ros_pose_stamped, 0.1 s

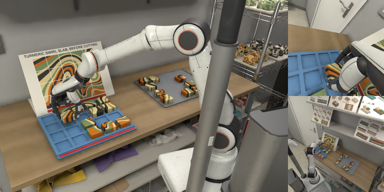R 460 521 64, -1 0 -100, 48 88 -1, 43, tips 21 22 177, 22 111 178, 9 62 95, -14 60 84, -31 58 76. Base. Camera -507 507 724, 80 -29 -52, -32 -95 4
pose: {position: {x: 0.4601, y: 0.5209, z: 0.0644}, orientation: {x: -0.245, y: -0.969, z: 0.003, w: 0.003}}
gripper: {position: 0.0431}
thumb: {thumb_x: 0.0214, thumb_y: 0.0222, thumb_z: 0.1765}
index: {index_x: 0.0216, index_y: 0.1108, index_z: 0.1782}
middle: {middle_x: 0.0088, middle_y: 0.0624, middle_z: 0.0948}
ring: {ring_x: -0.0139, ring_y: 0.0596, ring_z: 0.0836}
little: {little_x: -0.0305, little_y: 0.0577, little_z: 0.0758}
base: {forward: 0.0000, left: 0.0000, turn_left: 0.000}

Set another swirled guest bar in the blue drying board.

pose: {position: {x: 0.4613, y: 0.5212, z: 0.0463}, orientation: {x: -0.242, y: -0.970, z: 0.002, w: 0.003}}
gripper: {position: 0.0283}
thumb: {thumb_x: 0.0218, thumb_y: 0.0273, thumb_z: 0.1766}
index: {index_x: 0.0221, index_y: 0.1049, index_z: 0.1778}
middle: {middle_x: 0.0088, middle_y: 0.0624, middle_z: 0.0947}
ring: {ring_x: -0.0140, ring_y: 0.0598, ring_z: 0.0833}
little: {little_x: -0.0300, little_y: 0.0577, little_z: 0.0758}
base: {forward: -0.0001, left: 0.0001, turn_left: 0.000}
